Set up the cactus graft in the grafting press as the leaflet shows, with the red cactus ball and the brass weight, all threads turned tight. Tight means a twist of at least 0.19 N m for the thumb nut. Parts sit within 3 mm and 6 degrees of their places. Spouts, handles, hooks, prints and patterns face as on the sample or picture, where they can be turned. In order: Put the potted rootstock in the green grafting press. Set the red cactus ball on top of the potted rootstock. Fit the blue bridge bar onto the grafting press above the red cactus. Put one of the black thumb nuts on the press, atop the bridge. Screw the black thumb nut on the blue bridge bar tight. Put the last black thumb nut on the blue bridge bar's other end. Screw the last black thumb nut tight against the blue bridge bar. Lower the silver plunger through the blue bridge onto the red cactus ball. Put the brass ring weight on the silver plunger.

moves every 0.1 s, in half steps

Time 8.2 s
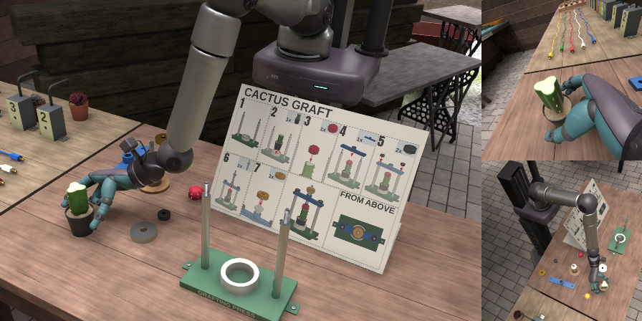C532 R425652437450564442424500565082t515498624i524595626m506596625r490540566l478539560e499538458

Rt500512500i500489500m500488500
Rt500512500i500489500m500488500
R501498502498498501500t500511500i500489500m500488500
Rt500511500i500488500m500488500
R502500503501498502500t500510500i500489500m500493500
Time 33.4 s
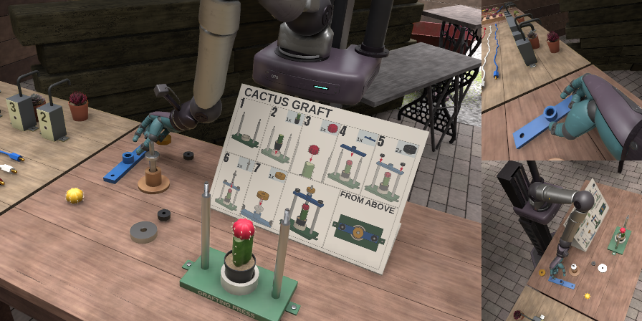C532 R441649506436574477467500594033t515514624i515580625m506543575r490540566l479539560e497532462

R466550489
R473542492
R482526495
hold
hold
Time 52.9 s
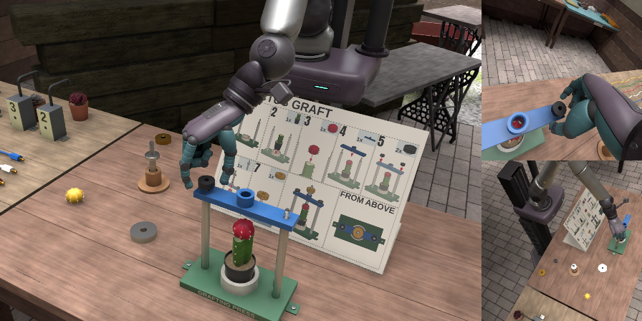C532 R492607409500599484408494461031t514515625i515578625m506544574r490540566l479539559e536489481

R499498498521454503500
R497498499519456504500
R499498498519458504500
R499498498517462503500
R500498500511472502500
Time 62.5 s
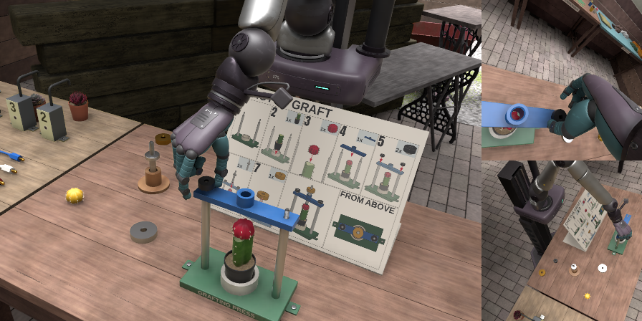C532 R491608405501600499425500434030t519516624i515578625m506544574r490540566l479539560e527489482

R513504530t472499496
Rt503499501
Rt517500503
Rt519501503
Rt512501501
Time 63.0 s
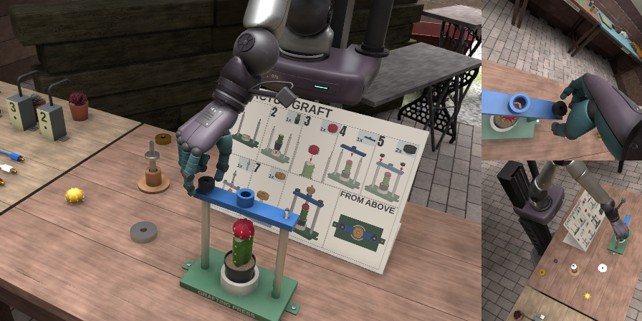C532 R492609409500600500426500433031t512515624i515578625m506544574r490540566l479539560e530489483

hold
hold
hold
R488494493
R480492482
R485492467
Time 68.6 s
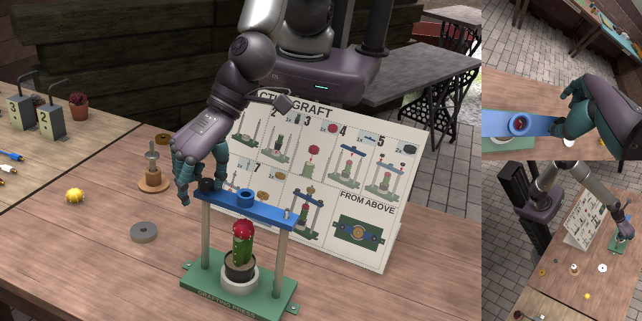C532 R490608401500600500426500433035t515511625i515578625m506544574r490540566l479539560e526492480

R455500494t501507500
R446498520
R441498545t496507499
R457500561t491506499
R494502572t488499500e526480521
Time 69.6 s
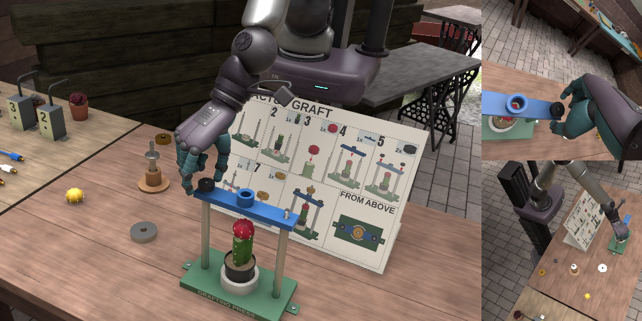C532 R492609409500600500426500433030t514516624i515578625m506544574r490540566l479539560e530489482

hold
hold
hold
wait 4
R501500502500502500500t500512500i500488500
R501500502500504500500
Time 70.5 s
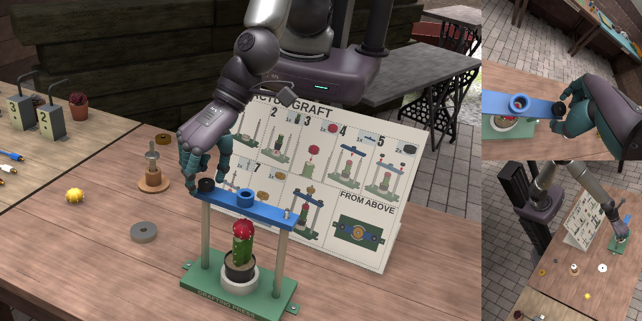C532 R492609409500600500426500433026t515518624i515575626m506544574r490540566l479539560e531489482

R501498502500502500500t500512500i500487500
R499498503500498500500t500510500i500494500
Rt501510497i502486496m500500499r500500499l500500499
Rt503524491i505473489m500500497r500500497l500500497
Rt504534484i507463482l501500497
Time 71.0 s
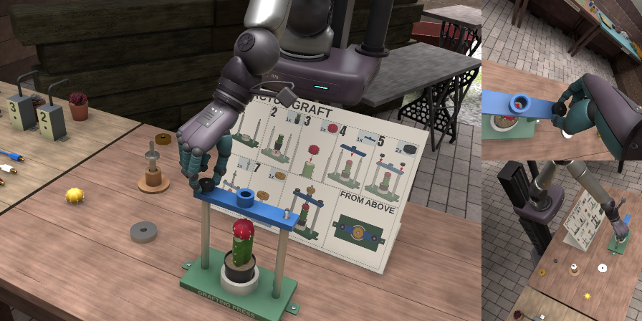C532 R492609409500600500426500433012t516528624i516566625m507544572r490540564l479539558e531489482

Ri506465483m500500497r500500497
Rt503536484i506463482m500500497r500500497l501501497
Rt503532487i505466485m500500497
R498498504500502500500t504535485i506463483m500500497r500500497l500500498
R499498506500512500500m500500497r500500497l500500498
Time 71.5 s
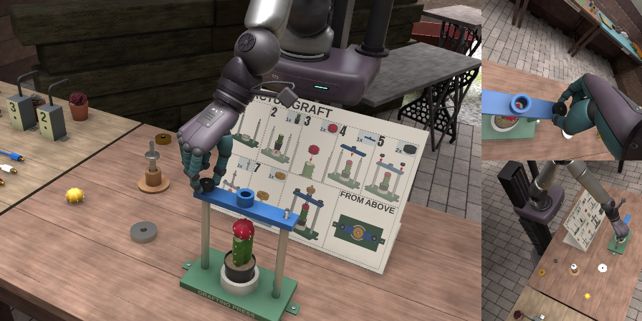C532 R493609408500600500426500433011t515529624i516565626m507544568r491540560l479540554e531489482

R497498507500528500500i506464482m500500497l500500498
R497498507500554500500m500500497r500501498l500501498
R497498507500580500500
R497498507500598500500m500501498r499501498l500501499e522526458
R497498507500606500500
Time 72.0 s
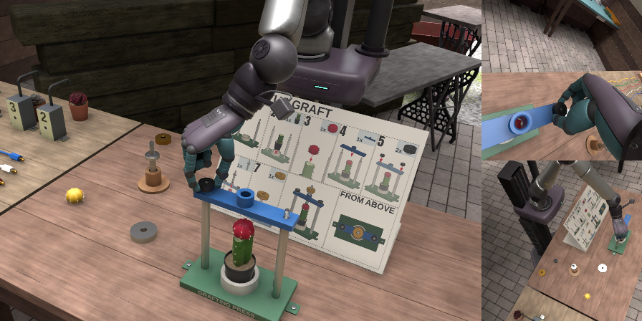C532 R492609408500600499404500471011t516528624i516565625m507544564r490541557l479541552e533491478

R497498507500608500500t503532487i505467485m500501498r499501499l500501499
R500498507502608499500t503536484i506464482r500502499
R500498507502608499500t504536484e504552442
R500498507502610499500
R501498509502610499500t507536484e477562445
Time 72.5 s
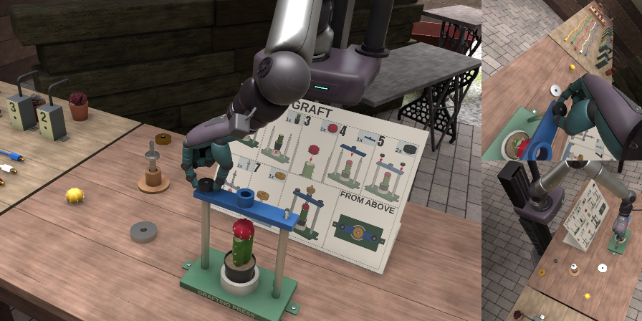C532 R492609408500600499410500543011t511529624i517564625m507545562r490543556l478542551e535500467

R502498506502610499500e441566453
R502498506502608499500t512536484e412568463
R503496508502610499500e393572474
R505496507501610497500e393574481
R503496505499606498500t517536484i504466483e396574489
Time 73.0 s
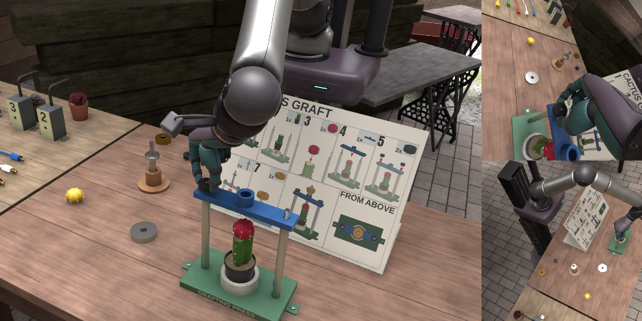C532 R491609409499600500462500592009t505529623i519562625m507545562r490543556l478542551e520512460

R503496505501588497500e415564496
R505496504501568497500t521536484
R507496503499550498500t524536484i504469484e457536501
R504498502500490500500e508498497
Rt527537483i504470485
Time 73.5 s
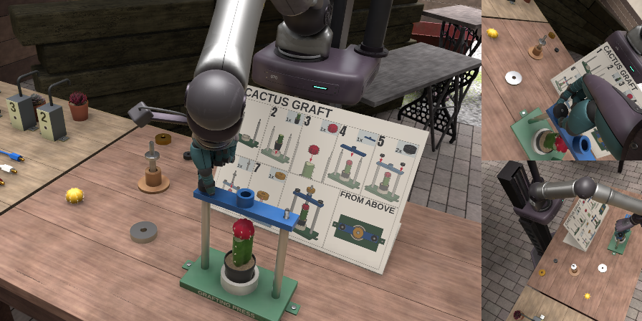C532 R491609409499600501492499600009t503529623i517561625m507545562r490543556l478542551e509520460

hold
R503498501
Ri505471486
R499498503t525537483i505472487
hold
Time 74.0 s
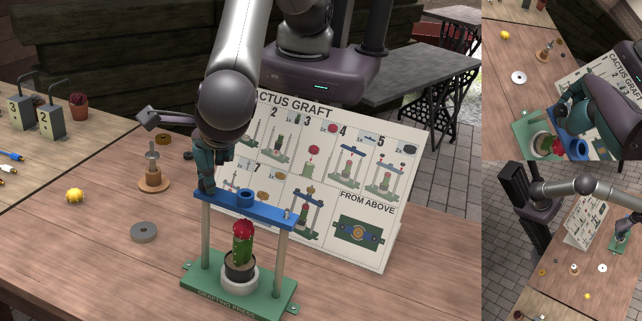C532 R491609409499600501484499599011t505528623i516561625m507545562r490543556l478542551e512519460

R501498502500502500500
Ri505473488
R499498503500500500500
hold
Ri504471485
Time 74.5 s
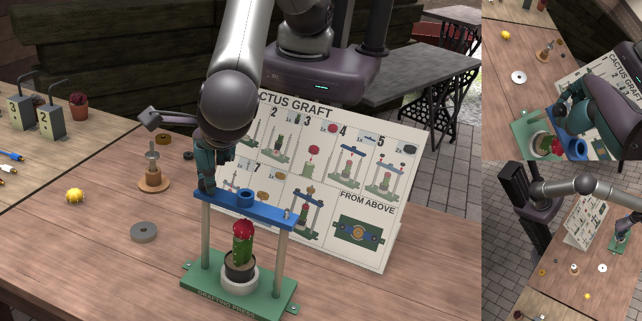C532 R491609409499600501482499598011t507528623i518562625m507545562r490543556l478542551e512519460

hold
R499498503500500500500
R499498503
hold
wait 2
R499498503498508501500t513520495i501485495
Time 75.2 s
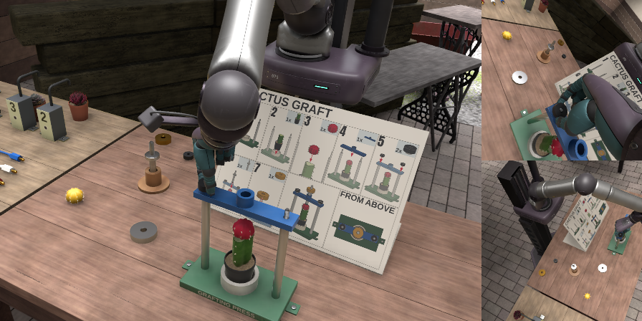C532 R491609409499600501481499598011t507528623i517562625m507545562r490543556l478542551e512518460

R499498503498512501500t499500500i500499500
R499498503497510499500t500498500i500502500
R501498502499504498500t502496500i500504500
Rt506490500i500511500m500499503r500499502l500499501
Rt509485500i499518500m500499506r500497503l501497503
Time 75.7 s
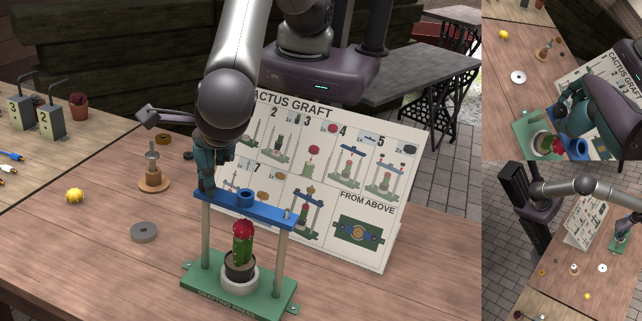C532 R491609409499600500485500599019t507522623i517567625m507545563r490543556l478541551e511518460

R499500503t507491501i498512500m500500507r500498506l500498505
Rt505497501i499505500m500500506r500499504
Rt502502501i499499500m499500505l500500502
Rm499499504r500500502l501500502
R499496503t501501500
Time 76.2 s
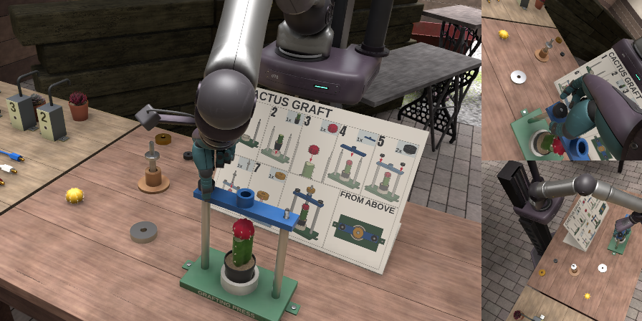C532 R491609409499600500485500599031t514515625i515578625m506543573r490540562l479539557e511519460

R499478503r500500502
R497460507500498500500m500500501r500500502l500500502
R490446524497494502500r500500502
R478448546495486506500r500500502l500500502
R462468579490476510500
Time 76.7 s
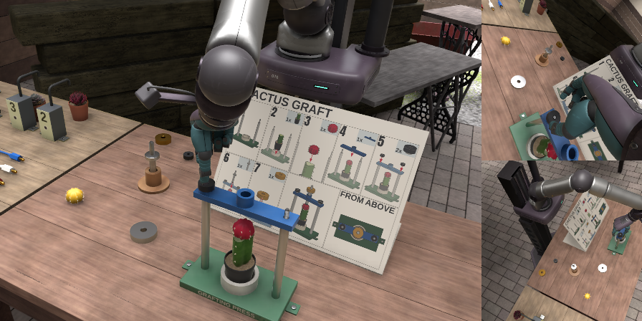C532 R489601413498600498481501598031t515515624i515578625m506543574r490540565l478539559e512513464

R449496605486468512500
R439516624485464513500
R435526632483462514500
R435528634483460514500
R435528634482460517500e518432590
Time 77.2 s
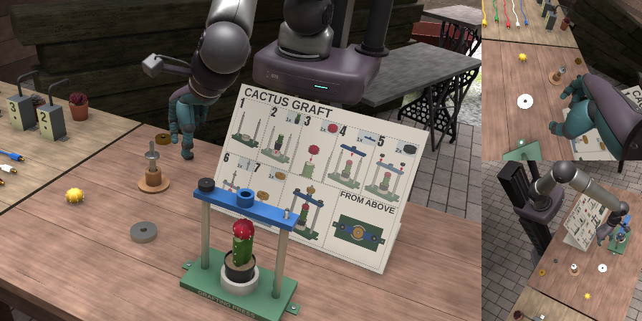C532 R477605436490598486457509590031t515515624i515578625m506543574r490540566l478539560e511495482

R436528636484460516500
R437530635484460516500
R440532636483458514500
R444534635481460515500
R459534620483462514500
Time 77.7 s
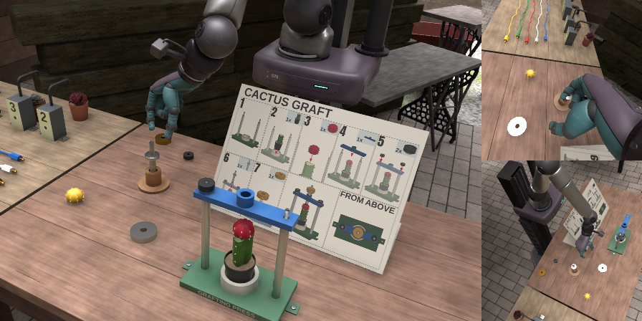C532 R463611461485594471433512573031t515515624i515578625m506543574r490540566l478539560e515485497

R472534604486468512500e513488515
R482532590488472508500
R487532584490474507500
R493534582490474507500e450508534
R497534580491474508500e423516558
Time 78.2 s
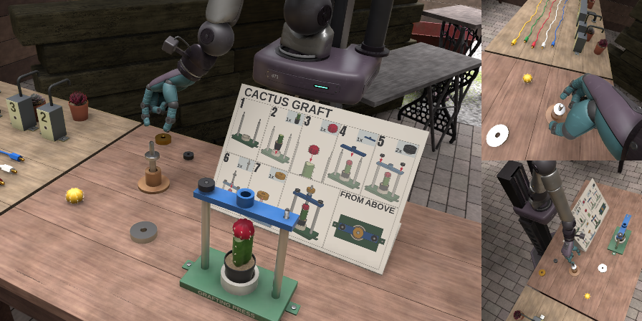C532 R460618479486591461419512558031t515515624i515578625m506543574r490540566l478539560e514485501

R499536576490474510500
R504540580486472512500
R509546584483470511500
R520556593482466512500
R530566601480462514500
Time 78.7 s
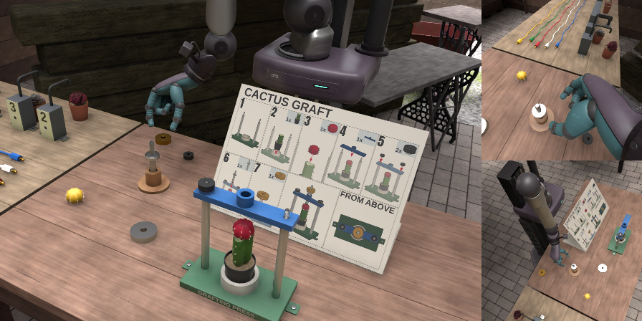C532 R460627496488587452409510540031t515515624i515578625m506543574r490540566l478539560e492492518

R542574607480458514500
R550578609479458515500
R555578605479458515500
R556576603480460514500
R552568590482466512500
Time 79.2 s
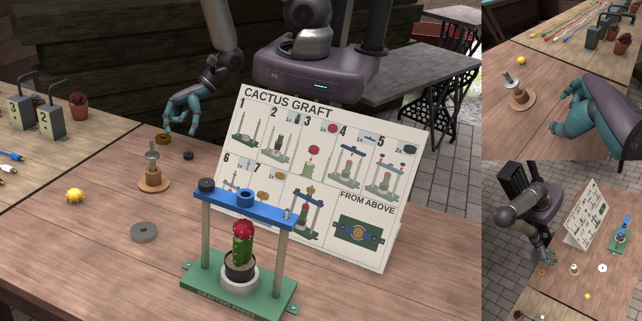C532 R469642517495579438401504513031t515515624i515578625m506543574r490540566l478539560e473517550

R542556573487472509500e485594588
R531538549490480507500
R518522526
hold
hold
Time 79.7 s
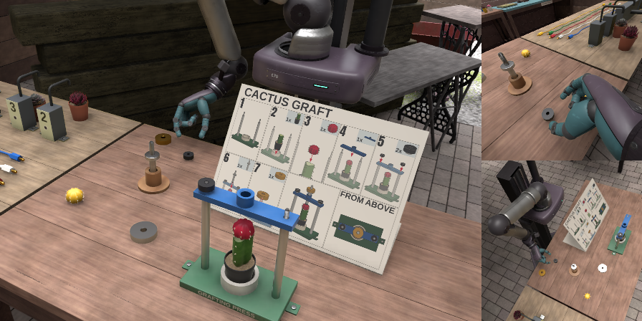C532 R474648525499575434400500502031t515515624i515578625m506543574r490540566l478539560e471530562

R503500501
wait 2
R501514487
R500530476
R500546464
R499552460
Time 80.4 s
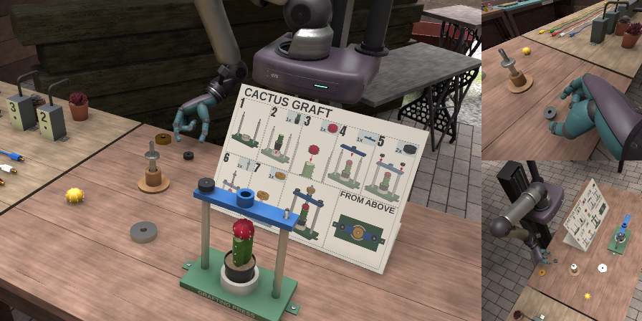C532 R474652522499575434400500502031t515515624i515578625m506543574r490540566l478539560e469535562

R500550461
R500542468
R503528479
hold
hold
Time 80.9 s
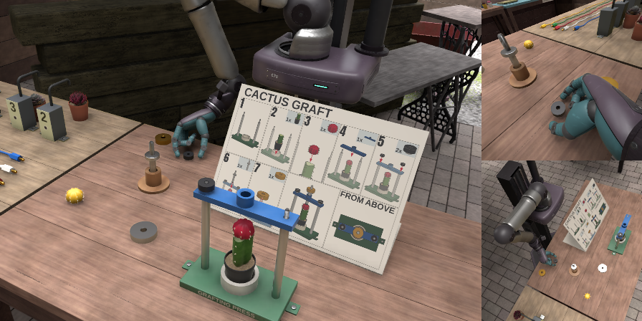C532 R474659516499575434400500502031t515515624i515578625m506543574r490540566l478539560e466544561

hold
hold
hold
hold
R502500499
R502500496
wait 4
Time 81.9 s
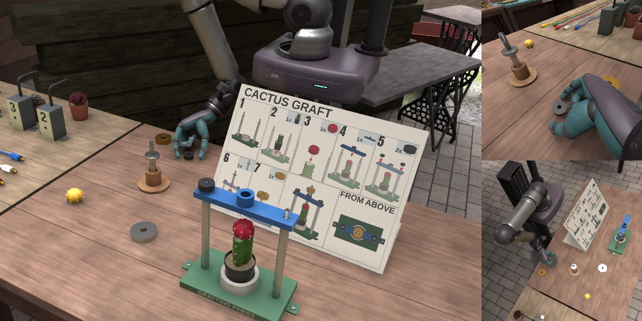C532 R474660516499575434400500502031t515515624i515578625m506543574r490540566l478539560e465545560

R501498502502500499500t500512500i500488500
R501498502502502499500
Rt500512500i500488500
R500498500501498502500t500511500i500490500
Rt500500499i500499500
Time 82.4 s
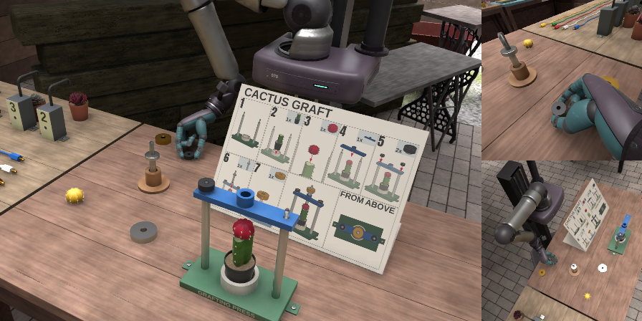C532 R474659516499575434400501502013t515527625i515567626m506543574r490540566l478539560e465544560

Rt500505498i501493498m500500499r500500499l500500499
Rt501512496i502487495m500500497r500500497l501500497
Rt501517495i502484494
Ri502486495m500500497r500500497l501501497
Rt501518495i502485496m500500497r500500497l501501498
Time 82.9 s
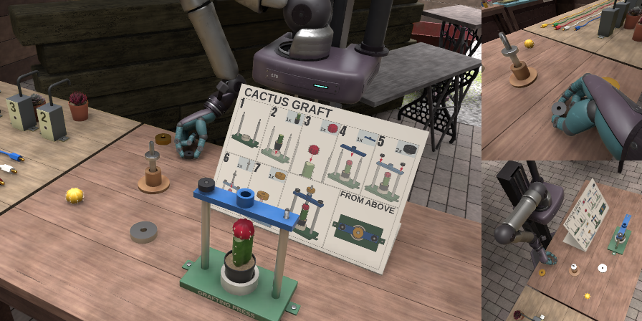C532 R474659516499576435400500501012t515527624i515565625m506543571r490540563l479539556e465544560

R502498499m500500497l500500498
R502482499m500500497r500500497l500500498
R502464499
R501446497t502516496i503484495m500500497r500501497l500501498
R500434490
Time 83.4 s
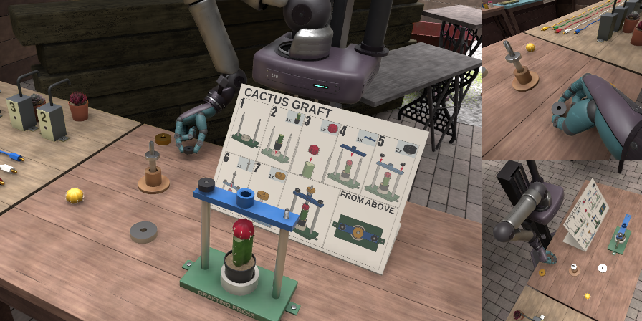C532 R474654516499576435400500501012t515527624i515565625m506544566r490541558l479540553e466539559

R497422468500498500500m500500497l500501498
R494414441r499501498
R488410416500496500500
R488408397m500501499r499501499l500501499
R485408386498496501500
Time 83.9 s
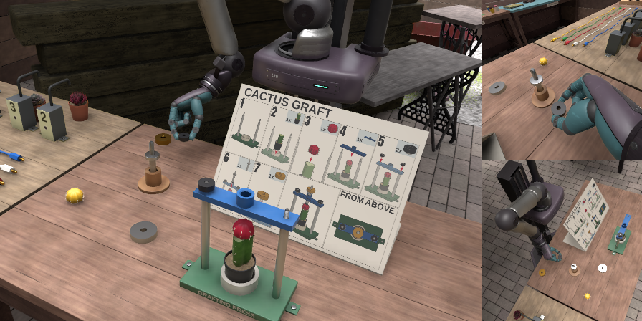C532 R471637503500576435400500500012t515527624i516565625m506544564r490542556l478542551e471520549

R487406383498496501500
R487406383498494501500
R487406383
R487408383500494500500
R486408381
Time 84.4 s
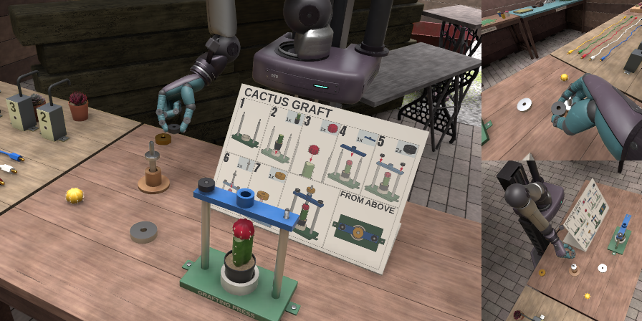C532 R468619479502576435400500496013t515527624i516565625m506545563r490542556l478542551e485498531

R491410380500496500500
R499412377498496501500
R513418374498496501500
R525426374500494500500
R541436372500494500500
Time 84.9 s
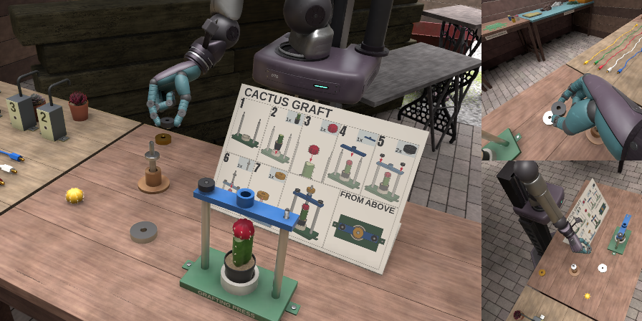C532 R469603455504576435400500493013t515527624i516565625m506545563r490542556l478542551e505484519

R556448372499494498500
R572460375
R586472381498496501500
R596484388500494500500
R602494394
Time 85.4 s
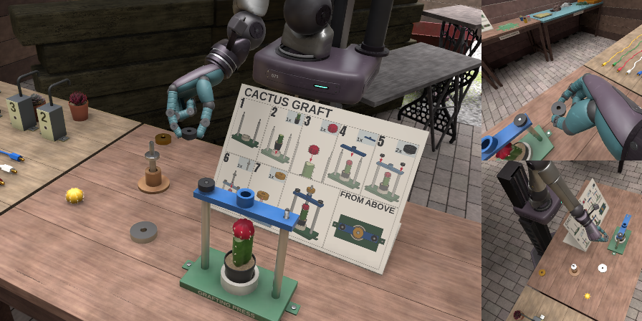C532 R484597430506576435401500490013t515527624i516565625m506545563r490542556l478542551e518481508

R607502398500494500500
R612506402
R613506403500496500500
R611506404499496498500
R611508404499496498500e519528429
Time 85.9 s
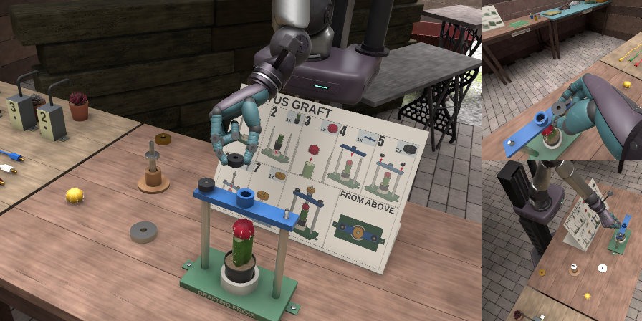C532 R506598410509575435401500487013t515527624i516565625m506545563r490542556l478542551e524484494

R610508405499496498500
R603508410500496500500
R591512421500496500500
R566520445
R539528468
